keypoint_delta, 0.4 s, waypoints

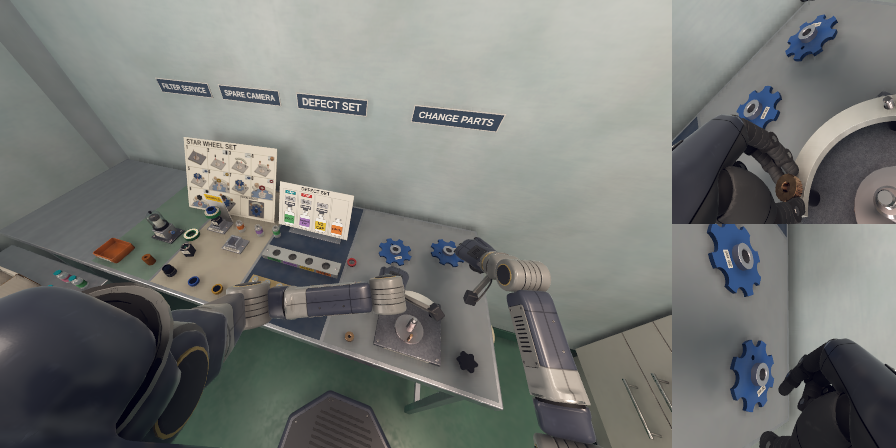R 408 584 385, 49 83 28, -50 0 87, 24, tips 15 20 124, 16 73 126, 6 44 74, -10 40 66, -21 39 59. L 168 626 300, 1 100 2, -46 2 -89, 19, tips 15 -29 125, 24 -62 125, 6 -63 125, -10 -40 66, -21 -39 59. Base. Camera 1575, 0 73 68, 100 0 0

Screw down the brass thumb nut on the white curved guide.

R497499501503501496499501503t500500500i500500500m500500500r500500500l500500499 L496501502499500527505500469t502479493i498509497m500509497r500500496l501500497 B500500500
